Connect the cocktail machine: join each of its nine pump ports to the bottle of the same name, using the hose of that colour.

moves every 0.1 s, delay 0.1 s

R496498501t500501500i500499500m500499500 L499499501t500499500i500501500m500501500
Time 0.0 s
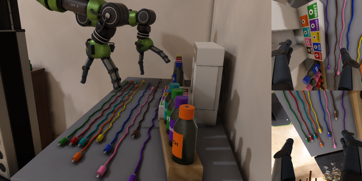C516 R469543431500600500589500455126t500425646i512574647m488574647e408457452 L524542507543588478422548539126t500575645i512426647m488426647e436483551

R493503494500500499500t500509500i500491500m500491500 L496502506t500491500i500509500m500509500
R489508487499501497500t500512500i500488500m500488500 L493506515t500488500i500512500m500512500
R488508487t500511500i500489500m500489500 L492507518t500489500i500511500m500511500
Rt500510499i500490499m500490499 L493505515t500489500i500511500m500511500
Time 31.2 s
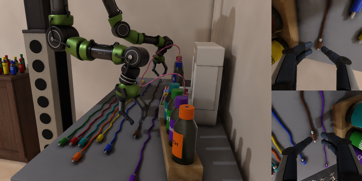C516 R502580431529595486591468474022t500480645i512519646m488519646e426507473 L548580631517598506403516517022t500520645i512481647m488481646e477500594

R497502495497498502500 L501502503
R498501498
hold
hold
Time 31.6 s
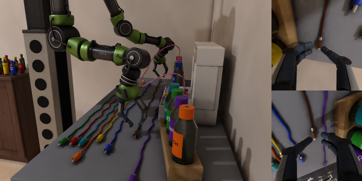C516 R501581429526595483593470478022t500480645i512519646m488519646e427507473 L549582632514599507403512522022t500520645i512481647m488481646e481499595

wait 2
R500508501502498506500 L496507498501500501500
R501517502503497513500 L493514496501500503500
R502522502504496518500 L493519496501500504500
R503522501504496519500 L495520497501500504500
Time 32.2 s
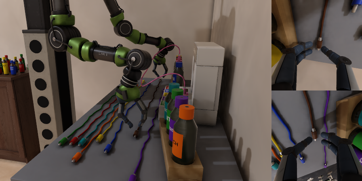C516 R501583429522596484595475479022t500480645i512519646m488519646e429507471 L548583632513599507403511522022t500520645i512481647m488481646e481498595

R502519501503497514500 L498518499501500503500
R500515500 L498515499
R498510500 L499510500
R498505500
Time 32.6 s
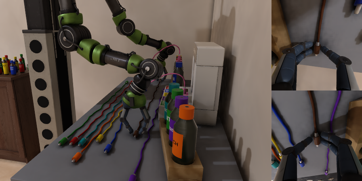C516 R501589429506599488598492482022t500480645i512519646m488519646e440507467 L547589631510599509403507523022t500520645i512481647m488481646e485496596

hold
Rt500499501
R500501500 Lt500501501
R500501500500500500500 Lt500502501
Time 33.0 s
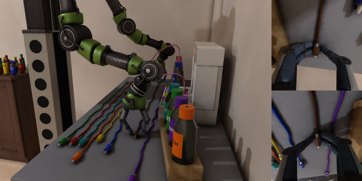C516 R501590429505599489598493482021t500481645i512519646m488519646e441506466 L547590631509599509403507522021t500519645i512481647m488481646e486496596

Rt500502501i500497500m500496500 Lt500498501i500504500m500504500
R500502500t500503501i500496501m500495500 Lt500497501i500505500
Rt500504500 L499502499t500496500i500505500m500504500
Rt500505500i500496500m500495500 Lt500495500i500505500m500504500
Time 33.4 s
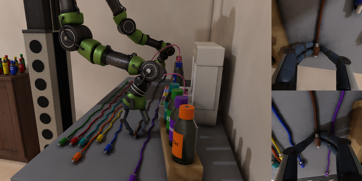C516 R501590429505599489598493482018t500482645i512517646m488517647e441506466 L547590631509599509403507522018t500518645i512483647m488483646e486496596

R501503500t500505500i500494500m500498500 L500503499t500495500i500505500m500504500
Rt500499500i500494500m500500499 Lt500499500i500501500m500501500
Rt500501500i500499500m500498500 Lt500496498i500504498m500503498
Rt500505498i500497498m500495498 Lt500491496i500507497m500506497
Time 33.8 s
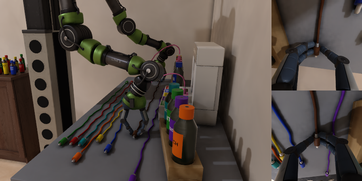C516 R501590430504599489598494482013t500484646i512513647m488515647e441506466 L547590631509599509403507522014t500516646i512486647m488485647e486496596

Rt500510497i500495497m500492498 Lt500488495i500509496m500508497
Rt500513495i500492496m500490496
Rm500491497 L500501499t500490497
R500498500500500498500 L500497499t500491497m500508497
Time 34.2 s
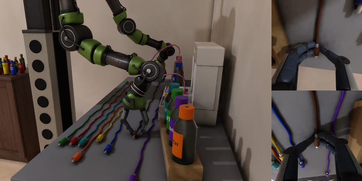C516 R501590430504599489598494482011t500485645i512512646m488514646e441506466 L547591631509599509403507523011t500515644i512487646m488486646e486496596

R500492500499500496500 L499492499500500499500
R499485502499500493500 L499486497499500498500
R498480504498500490500m500490496 L497480496499500497500t500494498i500505498m500505498
R497478507498500489500 L495478493499500496500
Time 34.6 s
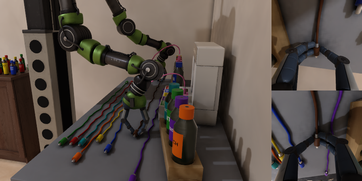C516 R501590430506599488598492482010t500486644i512513646m488514647e439507467 L547590631509599509403507523011t500515644i512487646m488486646e485497596

R497479508498500488500 L495479492499500496500
R498485507 L496485493
R499491504
L500497498500500499500
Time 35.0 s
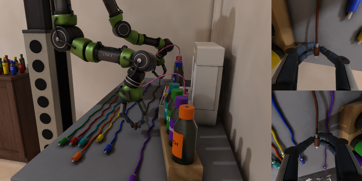C516 R501583431517598486596480482010t500486644i512513646m488514646e430507471 L546584629513599508403511522012t500515644i512487646m488486646e478500593

hold
hold
hold
hold
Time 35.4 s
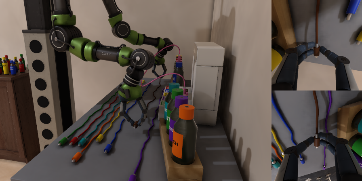C516 R501582432520597486596478482010t500486644i512513646m488514646e429507471 L546583629514599507403512522012t500515644i512487646m488486646e477500593

hold
L498499500
hold
hold
hold
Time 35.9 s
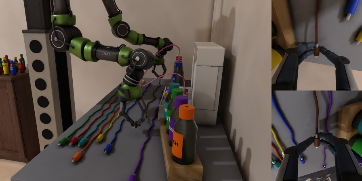C516 R501582432520597486596478482010t500486644i512513646m488514646e429507471 L546582629514599507403512522012t500515644i512487646m488486646e477500593

R498494510504500497500 L499494500497499496500
R497488520508500494500 L500490500494498491500
R496482532513499490500 L501484500491496486500
R496477539516499488500 L501480501489495483500
R496474545519499487500 L501476501487494480500
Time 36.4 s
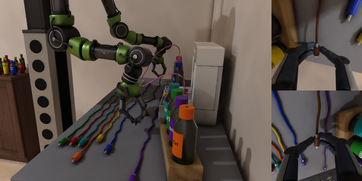C516 R501579437524597492595475481010t500486644i512513646m488514646e426507473 L547580629521598503404520520012t500515644i512487646m488486646e473502593

R497472548521499486500 L501474501487493479500
R499470549522499486500 L501472500486493478500
R501470550522500486500 L500471499487493477500
R504470550522500487500t500510497m500489496 L500469499487493477500
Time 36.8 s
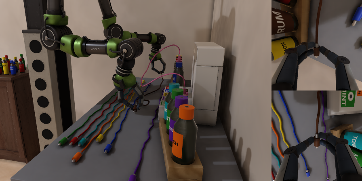C516 R500571451537592511591466476010t500486644i512513646m488514646e417506477 L548573629541591493409541509012t500515644i512487646m488486646e465504592

R506471550522501487500 L499467499487493476500
R508472550523501488500 L499465499487493477500
R509473551524501488500 L498465499487492477500
R509475553524502488500 L498464498486491478500
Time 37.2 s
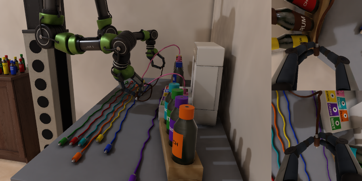C516 R502563465548583528586461468010t500485645i512513646m488514646e411505479 L548565628560579486420560498012t500515644i512487646m488486646e456506589

R509476555524503488500 L498464497486491479500
R508478556524504488500 L497464496485490480500
R507479556524506487500 L496465495485490482500
R506480555523507486500 L496466495484489483500
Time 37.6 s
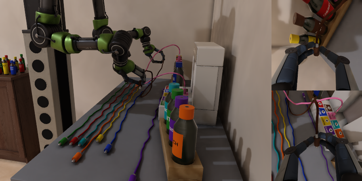C516 R506555482558567546581460456010t500485645i512513646m488514646e406504480 L548554628577561482437575481012t500515644i512487646m488486646e449507586

R506480554523508486500 L497467494483488484500
R507480552523509487500 L497468493482488486500
R509480549523510487500 L498470491481488488500
R514480544522512487500 L500472491480489489500
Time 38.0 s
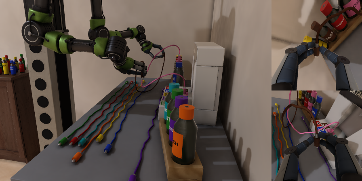C516 R509548502571543555570462440010t500485645i512512646m488514646e398502478 L548542626590541484456580459012t500515644i512487646m488486646e444507582

R520480539522513488500 L502475490479489490500
R530480532521514489500 L506478489478490491500
R539482526520515489500 L510482488478491492500
R550485519518517490500 L515486487477492493500t500495499m500506498
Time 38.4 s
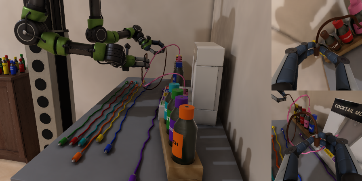C516 R514541515582521553557470423010t500485645i512512646m488514646e395501472 L549533623595528488470573438012t500515644i512487646m488486646e441507579

R558489513516519491500 L519490487477493494500
R564497509514521493500 L524493487476494495500
R566506506512521496500 L527496486476494496500
R564518504509521499500 L529498486476495497500
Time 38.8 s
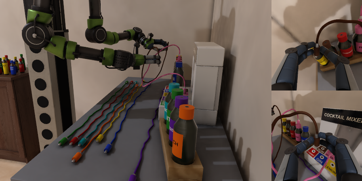C516 R531536519592504539539481410010t500485645i512512646m488514646e406504468 L554530619598519490481557420012t500516645i512488646m488486646e441507579

R559528503507520501500 L529501486476495498500
R551537502505518504500 L528502488477496498500
R543543502503515505500 L526503488478497498500
R535545501501512507500 L522504490480497499500
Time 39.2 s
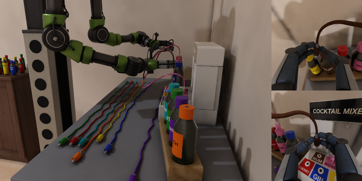C516 R550543520598500519519489402010t500485645i512512646m488514646e422507470 L563529615599514491487536408012t500516645i512488646m488486646e444507582

R528543500500510507500 L519505491482498500500
R522538499500508507500t500511495i500492497m500491496 L516505492485498500500t500493497
R516533499500506506500 L513505493488498500500
R512525499500505505500 L509504495491498500500
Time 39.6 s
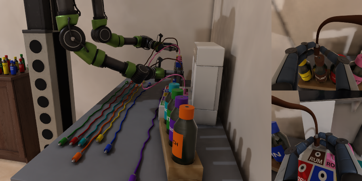C516 R560557520600507507508491401010t500485645i512512646m488514646e436507474 L570531613599511491489516402012t500515645i512488646m488486646e448507584

R508519499 L506503496493499500500
R505511500500502502500
hold
hold
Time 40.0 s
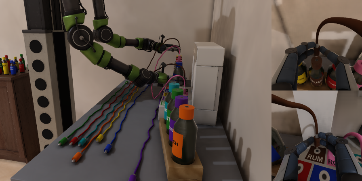C516 R564564520599511503504491400010t500486645i512512646m488514646e443506477 L573532611599511492491508401011t500515645i512487646m488486646e450507585

R499500499500500501500
L499499499
hold
hold
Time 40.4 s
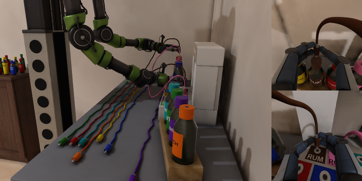C516 R564564520599511503504491400010t500486645i512512646m488514646e443506477 L573532611599511492491507401011t500515645i512487646m488486646e450507585

hold
hold
hold
hold
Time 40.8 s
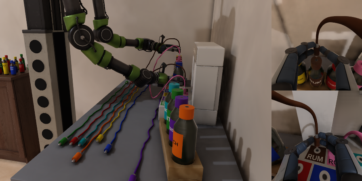C516 R564564520599512503504491400010t500486645i512512646m488514646e443506477 L573533611599511492491507401011t500515645i512487646m488486646e450507585

R500499499
hold
hold
hold
